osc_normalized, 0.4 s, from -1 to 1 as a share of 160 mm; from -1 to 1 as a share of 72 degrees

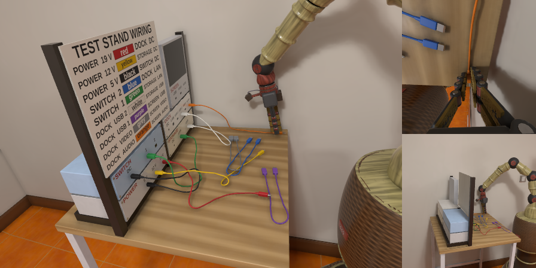R 348 -387 25, -20 2 -98, -9 -100 0, 9. Base. Camera 515 573 549, 14 -87 -48, -99 -10 -10

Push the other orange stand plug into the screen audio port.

[0.050, 0.000, 0.282, -0.001, -0.002, 0.108, 1.00, 0.000, 0.000, 0.000]
